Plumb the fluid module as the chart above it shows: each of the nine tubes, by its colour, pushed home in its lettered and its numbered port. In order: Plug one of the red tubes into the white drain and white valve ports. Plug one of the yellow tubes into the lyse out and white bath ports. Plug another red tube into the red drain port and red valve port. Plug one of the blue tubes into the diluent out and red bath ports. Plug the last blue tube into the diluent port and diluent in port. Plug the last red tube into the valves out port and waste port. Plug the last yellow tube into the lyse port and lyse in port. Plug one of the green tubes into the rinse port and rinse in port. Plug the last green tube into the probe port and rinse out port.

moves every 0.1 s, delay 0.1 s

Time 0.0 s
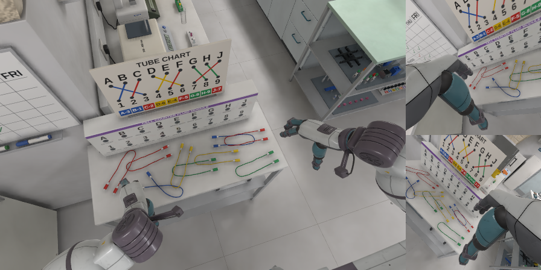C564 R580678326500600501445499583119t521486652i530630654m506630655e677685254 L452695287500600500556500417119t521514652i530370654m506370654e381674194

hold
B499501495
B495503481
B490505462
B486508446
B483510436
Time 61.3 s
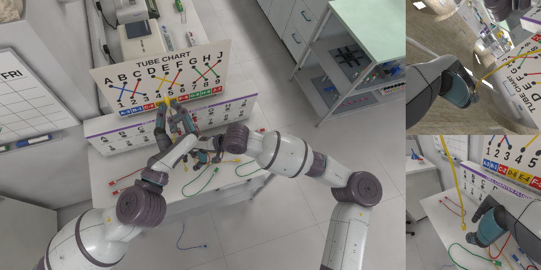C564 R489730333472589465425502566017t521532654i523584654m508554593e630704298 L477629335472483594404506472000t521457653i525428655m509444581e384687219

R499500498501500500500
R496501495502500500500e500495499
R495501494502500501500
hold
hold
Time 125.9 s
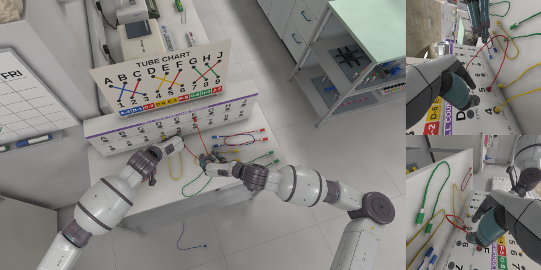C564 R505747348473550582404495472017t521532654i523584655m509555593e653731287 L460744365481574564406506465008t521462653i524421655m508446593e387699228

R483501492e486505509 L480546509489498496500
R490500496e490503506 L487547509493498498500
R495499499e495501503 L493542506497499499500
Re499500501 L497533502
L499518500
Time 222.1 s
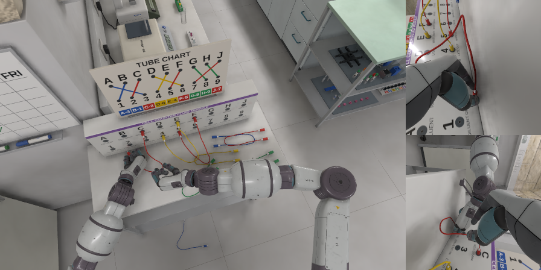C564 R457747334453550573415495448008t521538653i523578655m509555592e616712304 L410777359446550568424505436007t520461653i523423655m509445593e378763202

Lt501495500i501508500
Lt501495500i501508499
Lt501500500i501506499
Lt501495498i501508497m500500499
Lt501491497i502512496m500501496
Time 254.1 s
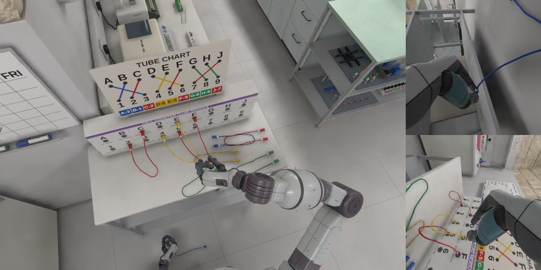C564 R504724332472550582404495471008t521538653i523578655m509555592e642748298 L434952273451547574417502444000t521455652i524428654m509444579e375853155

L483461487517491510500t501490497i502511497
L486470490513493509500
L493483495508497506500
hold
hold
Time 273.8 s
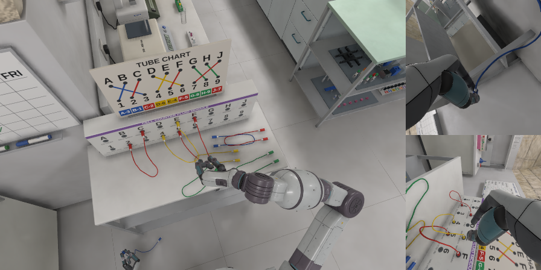C564 R504724333473550582404495471008t521538653i523578655m509555592e643747298 L371937250433487573426505433000t522457653i524428656m509445581e376843138

Re503494498 L500486500e504491493
R500501500e504494498 L500486500e504490493
Re504492497 L499484501e504489493
Re505492497 L500483500e505488492
R500501500e505490496 L500481500e505486492
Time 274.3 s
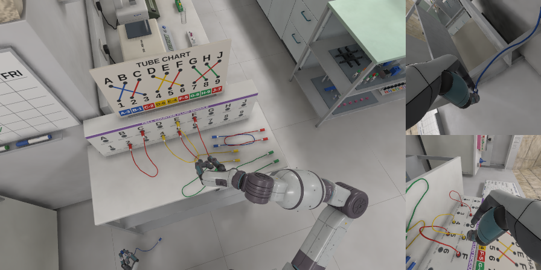C564 R504724333473550582404495471008t521538653i523578655m509555592e644744297 L370929250433486573426505434000t522457653i524428656m509445581e378837134

Re506489496 L500480500e506486491
Re506488495 L500479500501500500500e506486491
Re506488495 L500477501e506484491
R500501500e506488495 L500477500e506483491
Re506487495 L500476500e506482491
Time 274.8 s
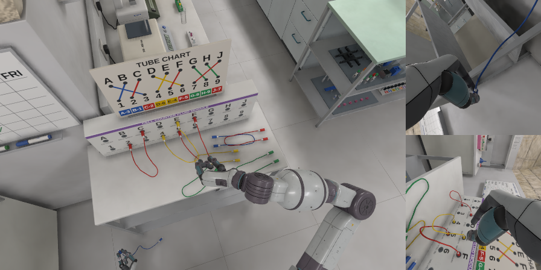C564 R504725333473550582404495471008t521538653i523578655m509555592e647738294 L370918251433486573425506434000t522457653i524428656m509445581e381829130

Re506487495 L500476500e507482491
Re506486494 L500476500e507482491
Re506486494 L500475500e507482490
Re505486495 L500477500e507483491
R500500499e505486495 L500477501e508483492
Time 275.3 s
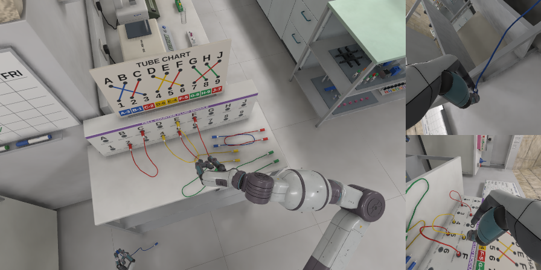C564 R504725333473550582404495472008t521538653i523578655m509555592e650730291 L370906250433486573426506433000t522457653i524428656m509445581e384820125

Re505484494 L500478500e508483492
Re505485494 L500478499e508484492
Re504486495 L500478500e508484492
Re504486495 L500479501e508484493
Re504485495 L500478500t500493498e508484493
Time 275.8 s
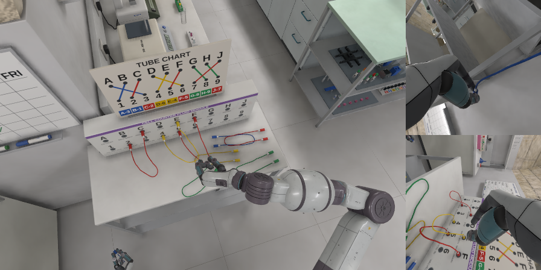C564 R504725333473550582404495472008t521538653i523578655m509555592e652723289 L370894251433486573426506434000t522457653i524428656m509445581e388812121

Re504485495 L500478499e508484492
R500499499e503486495 L500479500e508485493
Re503486496 L500480500e508486493
Re503487496 L500480500e508486493
Re503487496 L500481500e508487493
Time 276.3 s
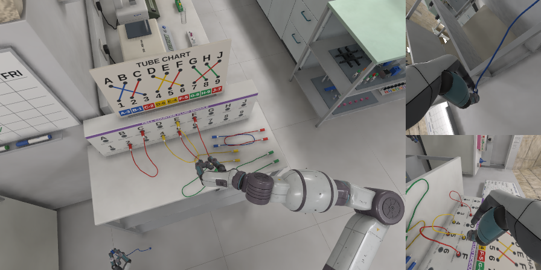C564 R504724333473550582404495472008t521538653i523578655m509555592e654716287 L370884250433486573426506433000t521457653i524428656m509445581e392804117

Re502488497 L500482500e508488494
Re502489497 L500483500e509488495
R500499500e502487497 L500484500e509488496
Re502489497 L500486500e509491496
Re502492498 L500488499e508493495
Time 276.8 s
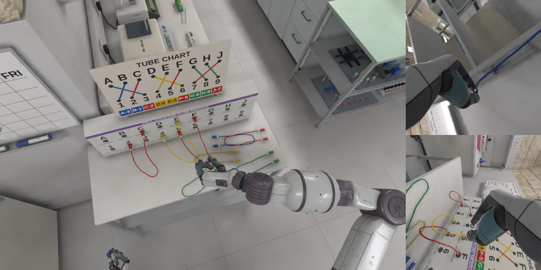C564 R504724333473550582404495472008t521538653i523578655m509555592e654709285 L370875250433486573426506434000t521457653i524428656m509445581e397798115

R500500500 L500489500e507495494
Re501494498 L501491500e506496494
Re501495499 L500492500e507498495
L500494500e508499495
L500495500e508501495
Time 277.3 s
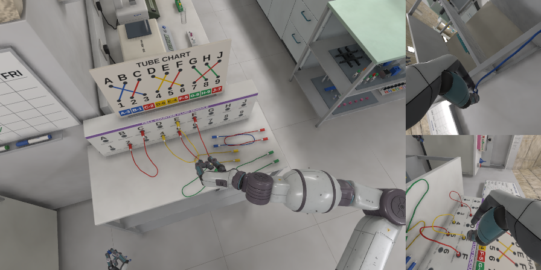C564 R504724333473550582404495472008t521538653i523578655m509555592e655707285 L370871250433486573426506433000t521457653i524428656m509445581e400797112

R500499500 Le507503495
hold
hold
hold
hold
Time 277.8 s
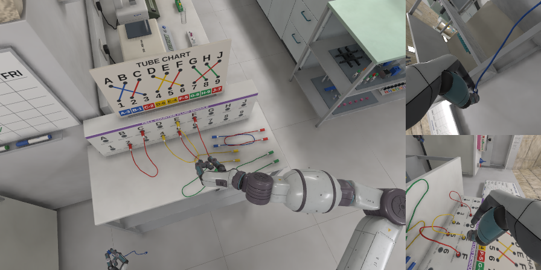C564 R504724333473550582404495472008t521538653i523578655m509555592e655707285 L371871250433486573426506433000t521457653i524428656m509445581e402798111

hold
hold
hold
hold
hold
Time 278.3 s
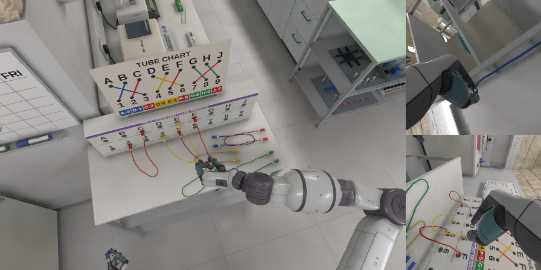C564 R504724333473550582404495472008t521538653i523578655m509555592e655707285 L371871250433486573426506433000t521457653i524428656m509445581e402798111

hold
hold
hold
hold
hold
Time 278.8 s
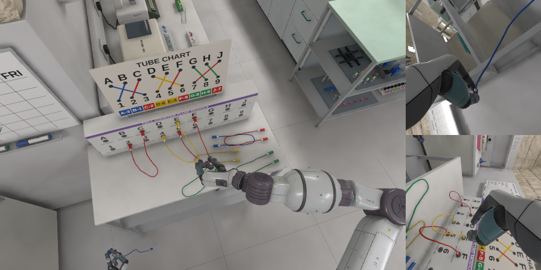C564 R504724333473550582404495472008t521538653i523578655m509555592e655707285 L371871250433486573426506433000t521457653i524428656m509445581e402798111

hold
hold
hold
hold
hold
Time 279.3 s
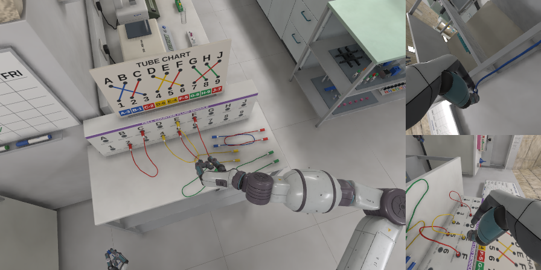C564 R504724333473550582404495472008t521538653i523578655m509555592e655707285 L371871250433486573426506433000t521457653i524428656m509445581e402798111

hold
hold
hold
hold
hold
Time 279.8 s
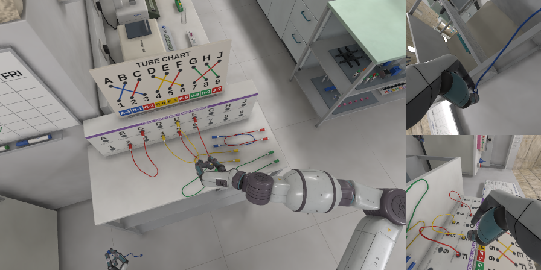C564 R504724333473550582404495472008t521538653i523578655m509555592e655707285 L371870250433486573426506433000t521457653i524428656m509445581e402798111

hold
hold
hold
hold
hold
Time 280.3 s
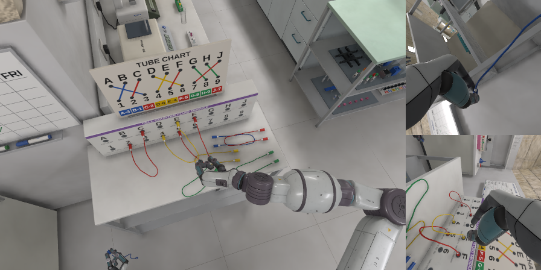C564 R504724333473550582404495472008t521538653i523578655m509555592e655707285 L371870250433486573426506433000t521457653i524428656m509445581e402798111

hold
hold
R499500499499500500500t500498500i500502500 L498484500499499500500
R499500499498500501500t500494500i499505500 L496467500498497499500
R498498499498501501500t500494500i499506500 L493451500498495498500t500492498
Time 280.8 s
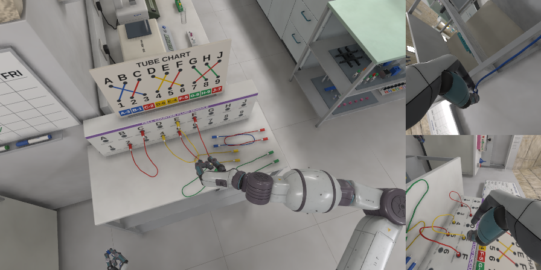C564 R504724332473551582404495472009t521537653i523579655m509555592e655707285 L370867250433487573426505433000t521457653i524428656m509445581e402797110

R499498499497501501500 L494446500498494497500t500491497i502509497m500500499
R497498499497501500500 L493443500498494497500t500490497i502510497
R497499499497501500500 L493443500498494498500t500489497i501511497m500499498e507484474
R497499499497502500500 L493443500498494498500t501488496i502513496
R498499499497502501500 L493443501499494498500t501487496i502514495
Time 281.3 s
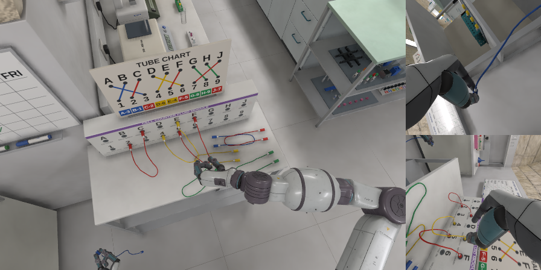C564 R503724332474554580404492474017t521532653i523584655m509555592e653706286 L366839250425493566434505425000t520456653i524428656m509444580e402786097

R498498499497502501500 L493444501499494497500m500500499e530513480
R498499499 L493446501499494498500
R498499500498501500500 L494457500499496498500i502513496e542534493
R499500500 L496469500499497499500e548544504
R499499500 L497475501e556554516
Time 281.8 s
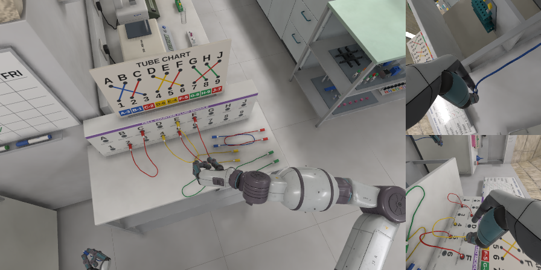C564 R502723332475558578403490477017t521532653i523584655m509555592e651705287 L362813250419499558442505419000t520456653i525428656m509444579e424800088

R499500499499500500500 L498477501500498500500e562559527
R499500500498501500500 L498476501500497499500e553551533
R498499500498501501500 L495465501499495499500e547548545
R497499500498501501500 L493453501498495498500e538545555
R498499499497501500500 L493446500498496497500e519534554
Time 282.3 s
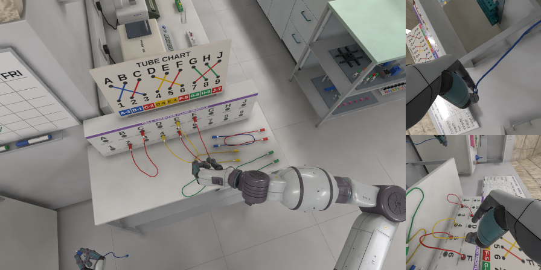C564 R501723331476559577403489478017t521532653i523584655m509555592e651705287 L360797250416501554446505416000t520456653i525428656m509444579e449826107

R498498499496502500500 L494444500e495517542
R496498499495502501500 L496444501499502498500t503487496e471500522
R495498498495502501500 L499443502500507499500t502489497i501512497e454484504
R495498498495503501500 L501444502500512500500t502490497i501510497e443471489
R495497498494503501500 L502444502501516501500t502494499i501507498e440463484
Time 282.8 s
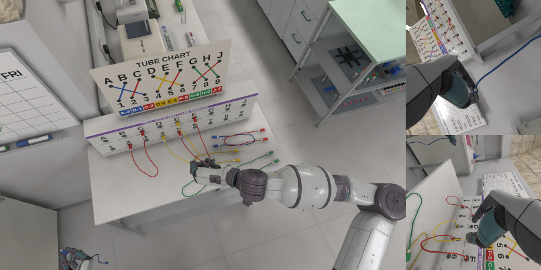C564 R500722331477565573403486482017t521532653i523584655m509555592e649704288 L359771251418504558443505418000t521456653i524428656m509444579e441827118

R494497498493503501500 L503445503501518501500t502493498i501508497m500500501e441460487
R494497499494503501500 L502444504501518501500t502491498i502510497e445461495
R495498499494503501500 L502445504500518501500t501489497e452470510
R495498499494503501500 L502444504501517501500t502488496i502512496m500500499e457475521
R495497499493503501500 L502444504501517500500t502487496i502513496e458474523
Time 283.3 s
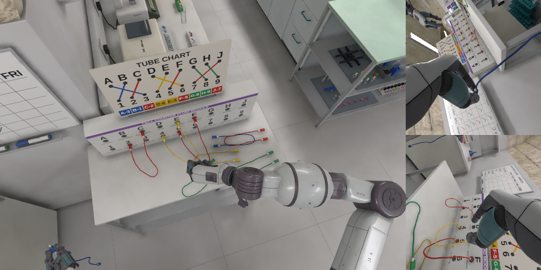C564 R497721330480572566402483489017t521532653i523584655m509555592e645702290 L361743253439503579421505439000t521456653i525428656m509444580e413809114

R494497499493503501500 L501444504501517500500i502514496
R495497499494503501500 L502445504501517501500
R494498498494503502500 L503445505501516501500
R494497498493504502500 L506446507502514501500
R494497499492504501500 L509446510503512501500t501491498i501510497e468464520
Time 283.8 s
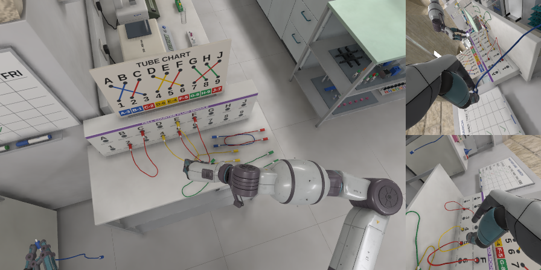C564 R494720328482580558402479498017t521532653i523584655m509555592e640700292 L364712256467501594406505467000t521456653i525428656m509444578e388790129

R494497499491504501500 L512448512504509501500t501492498i501509497e472465517
R493497498491504502500 L514448512505507501500t501494498i501507498m500500501e475465515
R493497498491504502500 L515449513506506501500t501492498i501508498e478466515
R493496499491504502500 L515449513506506501500t501491497i501509497e479463514
R493497499491504502500 L515450513505506501500t501489497i501511497
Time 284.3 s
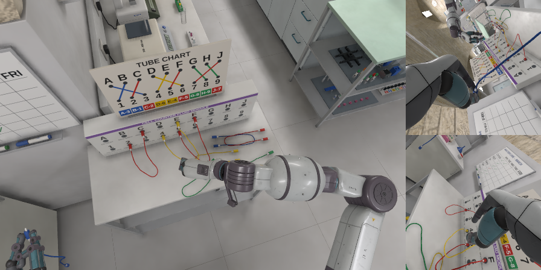C564 R490719327483587545403477508017t521532653i523584655m509555592e636698294 L372685263480493598402505480000t521457653i524428656m509444579e375771136

R493497498491504502500 L515449513505506501500t502488496i502512496
R493497498491505501500 L516449513506507501500t502487496i502513496m500500499
R493497498491505501500 L515449513506507501500e485453506
R493497499492504501500 L514454512505506501500
R494498498493503502500 L512460510504505500500
